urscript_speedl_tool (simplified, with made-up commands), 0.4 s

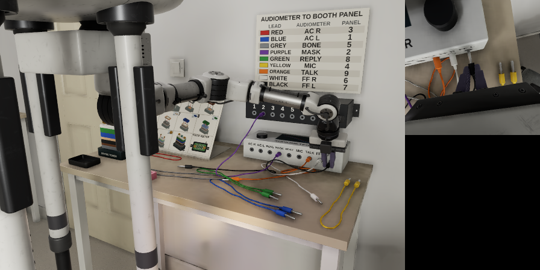R 427 390 1072, 20 93 32, 85 -1 -52, 12. Base. Camera 438, 0 26 97, 100 1 0

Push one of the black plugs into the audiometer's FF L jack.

speedl(in_tool([0.021, -0.001, 0.010, 0.01, 0.00, 0.01]), a=5)
rq_move(255)
set_base([0.000, 0.000, 0.000])
